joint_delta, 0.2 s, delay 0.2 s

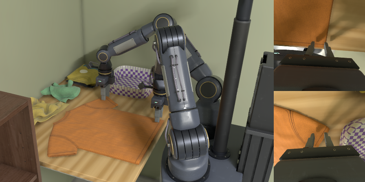R joints 2 46 3 77 -26 60 14, 567 -226 31, 0 0 -100, 0 -100 0, 34. L joints -61 50 -2 103 -12 45 70, 264 -147 30, 0 0 -100, 0 -100 0, 34. Torso joints 403. Base. Camera -86 1117 866, 30 -83 -48, -93 -36 3

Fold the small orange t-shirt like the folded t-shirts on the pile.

R503512497504497483502500 L501515498503498482501500 B500500500
